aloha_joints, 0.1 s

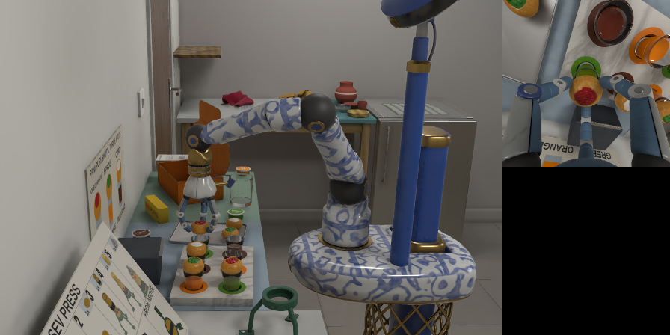R joints -63 40 -74 105 41 69 -104, 486 75 109, 0 0 -100, 18 98 0, 47, tips 0 -31 146, 27 15 146, -28 16 146. Torso joints 573. Base. Camera 418 1578 747, -5 -95 -30, -100 4 1
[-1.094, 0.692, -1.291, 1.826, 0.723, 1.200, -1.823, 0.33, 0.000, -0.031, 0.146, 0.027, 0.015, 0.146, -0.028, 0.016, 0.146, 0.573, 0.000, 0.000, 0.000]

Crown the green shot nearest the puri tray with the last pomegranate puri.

[-1.088, 0.701, -1.270, 1.847, 0.739, 1.170, -1.831, 0.23, 0.000, -0.030, 0.146, 0.024, 0.013, 0.145, -0.026, 0.015, 0.146, 0.573, 0.000, 0.000, 0.000]
